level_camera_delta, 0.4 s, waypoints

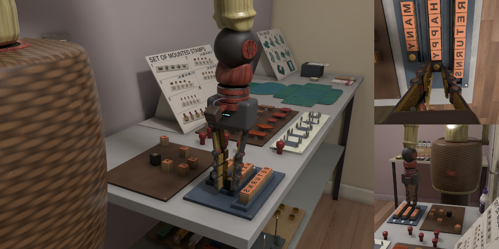R 91 356 697, -1 100 0, 86 1 -51, 19. Camera 395, 0 32 95, 100 -1 0

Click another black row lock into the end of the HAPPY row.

R498509499500500500490
